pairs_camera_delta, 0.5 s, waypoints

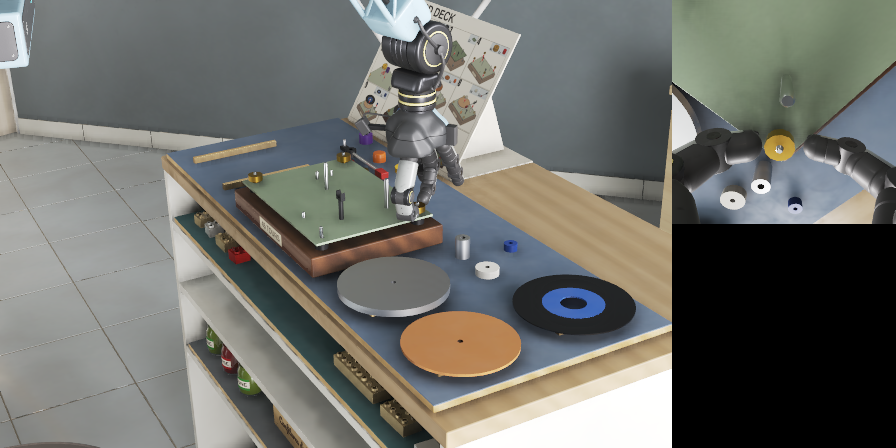R 134 -24 1739, 4 91 42, 40 -40 83, 34, tips 0 -31 158, 30 121 161, 0 27 160, -30 121 160. Base. Camera 795, -4 -90 -42

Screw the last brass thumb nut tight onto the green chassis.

position x=-1 y=-8 z=-4 grip=+1 thumb thumb_x=+0 thumb_y=+0 thumb_z=+0 index index_x=+0 index_y=+4 index_z=-4 middle middle_x=+0 middle_y=+1 middle_z=+0 ring ring_x=+0 ring_y=+2 ring_z=-2 | base forward=+0 left=+0 turn_left=+0.0
